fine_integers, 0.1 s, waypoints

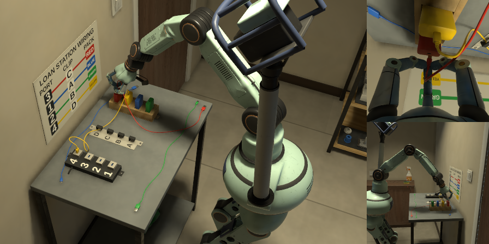R 631 -141 101, 49 3 -87, 29 94 20, 3, tips 0 -11 132, 8 9 132, -5 3 129. Base. Camera -126 1216 1435, 22 -67 -70, -93 -36 5
63086,-14054,10134,4616,25932,1587,298,0,-1061,13236,786,905,13192,-515,283,12876,0,0,0

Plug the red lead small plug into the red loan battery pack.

63031,-14041,10184,4637,25877,1586,0,0,-185,12709,-189,-106,12388,85,-20,12473,2,18,0
